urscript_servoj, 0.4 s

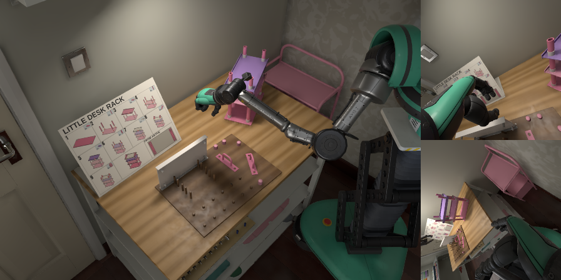R joints 8 55 -32 118 -81 56 -120, 306 -51 255, -49 86 -13, 64 26 -72, 96, tips 15 -12 123, 21 106 124, 4 106 125, -13 107 122, -28 104 102. L joints -41 27 77 99 56 -63 -4, 123 738 254, 13 5 -99, -63 -77 -12, 27, tips 15 -26 124, 24 -68 125, 6 -68 125, -10 -40 66, -22 -39 59. Torso joints 381. Base. Camera -848 728 1152, 68 0 -74, 0 -100 -1
servoj([0.1449, 0.9516, -0.5566, 2.0629, -1.4118, 0.9847, -2.0870]) # right
rq_move(0) # right
set_thumb([0.015, -0.012, 0.123]) # right
set_index([0.021, 0.106, 0.124]) # right
set_middle([0.004, 0.106, 0.125]) # right
set_ring([-0.013, 0.107, 0.122]) # right
set_little([-0.028, 0.104, 0.102]) # right
servoj([-0.7108, 0.4799, 1.3498, 1.7197, 0.9841, -1.0969, -0.0778]) # left
rq_move(184) # left
set_thumb([0.015, -0.026, 0.124]) # left
set_index([0.024, -0.068, 0.125]) # left
set_middle([0.006, -0.068, 0.125]) # left
set_ring([-0.010, -0.040, 0.066]) # left
set_little([-0.022, -0.039, 0.059]) # left
set_torso([0.381])
set_base([0.000, 0.000, 0.0000])

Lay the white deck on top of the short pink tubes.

servoj([-0.6954, 0.5857, 1.4317, 1.2897, 1.2303, -1.0141, -0.5723]) # left
rq_move(183) # left
set_thumb([0.014, -0.025, 0.124]) # left
set_ring([-0.010, -0.040, 0.065]) # left
set_little([-0.021, -0.040, 0.059]) # left
set_base([0.000, 0.000, 0.0001])
